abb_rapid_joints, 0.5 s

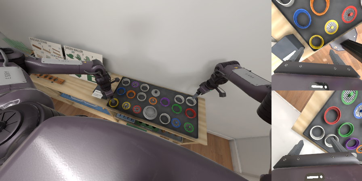R joints 84 26 -114 41 -67 16 65, 623 -318 138, 0 0 -100, -71 71 0, 95. L joints 91 71 -120 114 -63 -11 90, 371 325 138, 0 0 -100, -65 -76 0, 91. Torso joints 860. Base. Camera 122 25 757, 50 19 -85, 35 -94 0
T_ROB_R: MoveAbsJ [83.6,26.0,-114.3,41.1,-66.7,15.9,64.6], vmax, fine, tool0;
T_ROB_R: g_MoveTo 95.0;
T_ROB_L: MoveAbsJ [91.2,70.8,-120.1,113.8,-62.9,-10.9,90.0], vmax, fine, tool0;
T_ROB_L: g_MoveTo 91.0;
Set_torso [860.2];
Set_base [0.0,0.0,0.0];

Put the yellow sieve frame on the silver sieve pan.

T_ROB_R: MoveAbsJ [84.0,26.4,-114.1,41.8,-67.0,15.7,64.7], vmax, fine, tool0;
T_ROB_L: MoveAbsJ [91.6,71.1,-120.1,114.1,-63.3,-10.8,90.1], vmax, fine, tool0;
Set_torso [822.4];
